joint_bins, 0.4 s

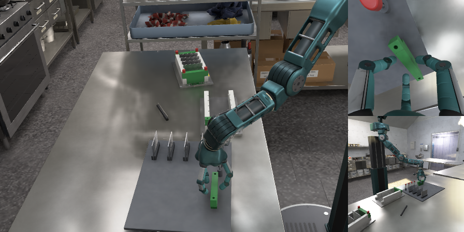R joints -39 36 46 -32 -86 -72, 492 281 70, 1 17 -98, -44 88 15, 50, tips 0 -33 152, 29 17 152, -29 16 152. Torso joints 828. Base. Camera 490 1200 953, 9 -83 -55, -100 -7 -6

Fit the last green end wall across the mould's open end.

128 130 121 128 132 131 78 128 130 128 126 127 128 130 127 128 128 128 128 128
